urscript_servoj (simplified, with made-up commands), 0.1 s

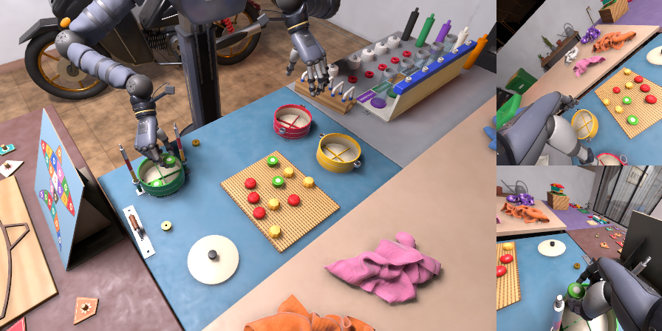R joints -7 62 -7 112 23 -54 89, 510 -427 125, 34 26 -90, 70 -72 6, 17, tips 15 24 124, 15 68 125, 7 44 67, -10 42 59, -22 40 53. L joints 71 11 -62 90 35 -97 61, 601 -13 294, 0 0 -100, -100 0 0, 96, tips 15 12 123, 21 -106 124, 4 -106 125, -13 -107 122, -28 -104 102. Torso joints 720. Base. Camera 1145 -573 818, -53 37 -76, 56 83 1
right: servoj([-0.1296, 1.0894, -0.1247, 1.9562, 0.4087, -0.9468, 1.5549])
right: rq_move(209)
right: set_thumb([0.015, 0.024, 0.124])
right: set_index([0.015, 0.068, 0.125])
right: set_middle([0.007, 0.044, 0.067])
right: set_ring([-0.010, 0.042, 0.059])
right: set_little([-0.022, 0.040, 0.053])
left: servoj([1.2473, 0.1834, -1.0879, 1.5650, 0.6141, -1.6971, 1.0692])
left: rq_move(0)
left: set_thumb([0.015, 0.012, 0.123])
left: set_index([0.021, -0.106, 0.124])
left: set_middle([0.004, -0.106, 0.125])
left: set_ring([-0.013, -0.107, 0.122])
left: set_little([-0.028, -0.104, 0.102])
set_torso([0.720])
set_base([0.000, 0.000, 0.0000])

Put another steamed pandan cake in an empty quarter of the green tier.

right: servoj([-0.1668, 1.0061, -0.1489, 1.8884, 0.3113, -0.8806, 1.5622])
right: rq_move(248)
right: set_thumb([0.016, 0.029, 0.123])
right: set_index([0.016, 0.063, 0.124])
right: set_ring([-0.010, 0.041, 0.060])
right: set_little([-0.021, 0.040, 0.054])
set_base([0.000, 0.000, -0.0001])
